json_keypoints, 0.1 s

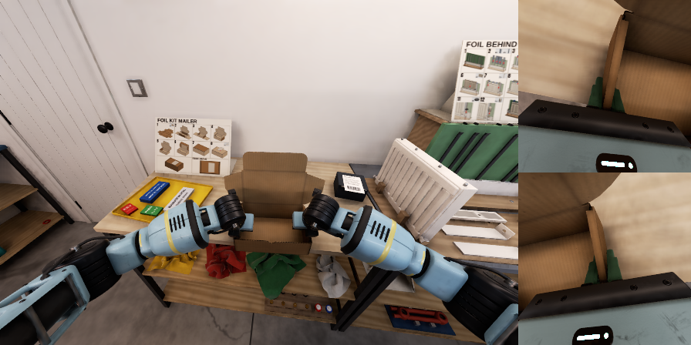R 574 -120 881, 46 2 -89, 4 -100 0, 10. L 556 114 871, 43 1 -90, 1 -100 -1, 9. Base. Head 5 35. Camera 160 8 1403, 82 7 -57, 9 -100 0
{"right": {"points": [519.1, -122.8, 987.8, 573.2, -105.3, 881.1, 574.5, -135.3, 881.0]}, "left": {"points": [503.7, 112.6, 979.6, 555.7, 99.7, 871.2, 555.5, 128.7, 871.5]}, "base": [0.0, 0.0, 0.000], "head": [0.087, 0.611]}

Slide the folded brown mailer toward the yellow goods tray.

{"right": {"points": [521.0, -124.7, 990.8, 575.4, -107.3, 884.2, 576.6, -136.6, 884.1]}, "left": {"points": [502.2, 112.8, 966.3, 554.5, 103.2, 858.0, 554.4, 128.4, 858.6]}}
